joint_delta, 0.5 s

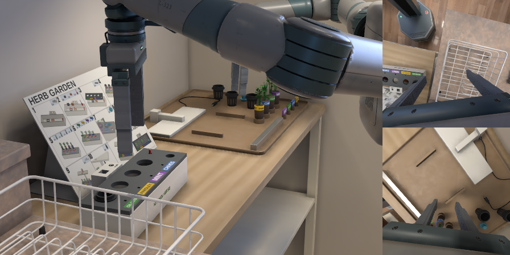R joints 77 94 -81 101 -89 83 -16, 430 -649 114, 5 3 -100, 39 -92 -1, 57. L joints 113 52 -95 86 103 -104 35, 624 398 332, 0 0 -100, 0 100 0, 128. Torso joints 720. Base. Camera 440 1409 697, 7 -94 -33, -100 -7 -2

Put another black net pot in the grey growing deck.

R496524468302516497266500 L500499500498500499499500 T499 B500500500
